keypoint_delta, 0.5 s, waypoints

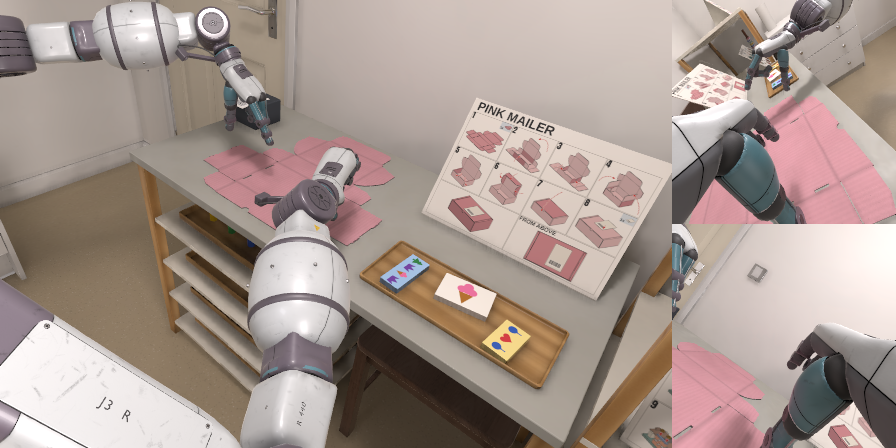R 63 525 840, 29 73 62, 30 -68 67, 79, tips 21 -12 152, 22 121 154, 8 54 93. L -174 518 1042, 7 100 -5, -79 9 61, 85, tips 21 14 152, 22 -129 153, 9 -54 93. Base. Camera 641, 5 60 80, 100 -9 0

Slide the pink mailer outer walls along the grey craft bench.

R525511601479501473458561462t500516501i501478492m500500500 L561539510504500515511500508t500500500i500500500m500500500 B500500500
